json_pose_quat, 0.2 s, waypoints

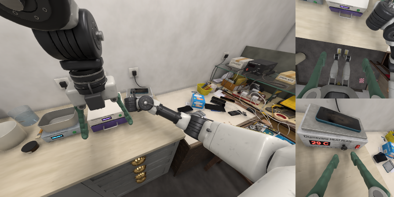R 750 -213 36, 60 -46 -65, -20 -88 44, 42. L 434 11 279, 0 0 -100, 0 -100 0, 124. Head -22 38. Camera 202 -32 548, 73 -30 -61, -37 -93 0
{"right": {"position": [0.750, -0.213, 0.036], "rotation": [0.248, 0.909, -0.018, 0.336], "gripper": 0.042}, "left": {"position": [0.434, 0.011, 0.279], "rotation": [0.000, -1.000, 0.000, 0.000], "gripper": 0.124}, "head": [-0.383, 0.662]}

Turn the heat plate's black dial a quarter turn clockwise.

{"right": {"position": [0.750, -0.213, 0.037], "rotation": [0.247, 0.908, -0.018, 0.338]}}
